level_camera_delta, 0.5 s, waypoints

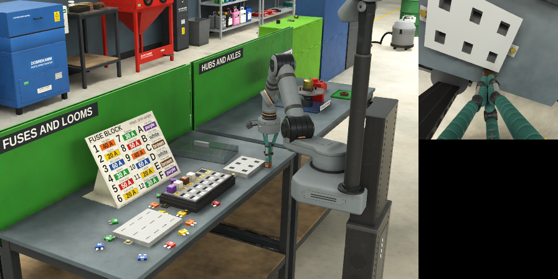R 266 1017 2489, 1 100 1, -54 -1 84, 2. Base. Camera 1875, 0 35 94, 100 0 0

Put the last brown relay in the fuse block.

R501503493500390499498 B500500500
